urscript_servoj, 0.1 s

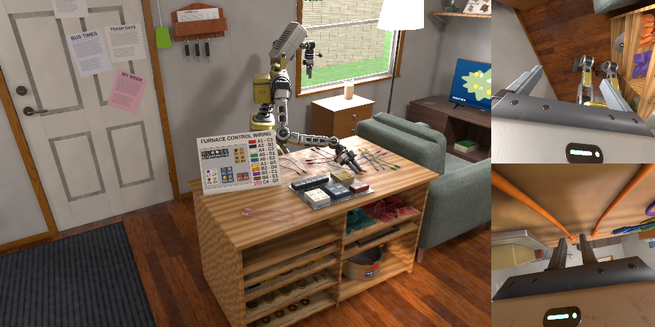R joints -6 41 9 86 0 -46 -126, 445 -603 19, 57 -58 -58, 72 70 0, 25. L joints -3 115 30 128 -54 93 -133, 283 288 349, 0 0 -100, 0 -100 0, 110. Torso joints 361. Base. Camera -98 -2383 990, -4 89 -45, 100 2 -5
servoj([-0.1060, 0.7097, 0.1641, 1.4953, -0.0061, -0.8036, -2.1988]) # right
rq_move(197) # right
servoj([-0.0558, 2.0150, 0.5263, 2.2399, -0.9420, 1.6219, -2.3226]) # left
rq_move(0) # left
set_torso([0.361])
set_base([0.000, 0.000, 0.0000])

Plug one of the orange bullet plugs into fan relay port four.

servoj([-0.1042, 0.7069, 0.1618, 1.4891, -0.0107, -0.7986, -2.1968]) # right
